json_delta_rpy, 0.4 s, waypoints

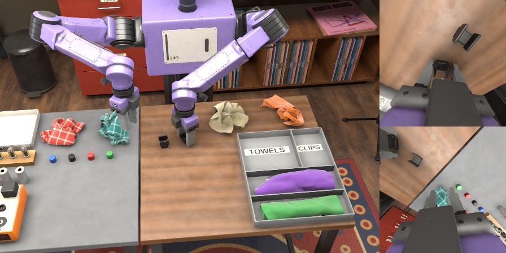R 421 -229 131, 9 0 -100, 82 -57 7, 33. L 402 -41 22, 0 0 -100, -87 -49 0, 46. Base. Camera 1461 -80 1177, -69 4 -72, 8 100 -2

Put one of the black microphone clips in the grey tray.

{"left": {"position": {"x": -0.3, "y": -0.6, "z": 0.4}, "rotation": {"roll": 0.0, "pitch": 0.1, "yaw": 0.0}, "grip": 0.43}, "base": {"forward": 0.1, "left": 0.0, "turn_left": 0.0}}
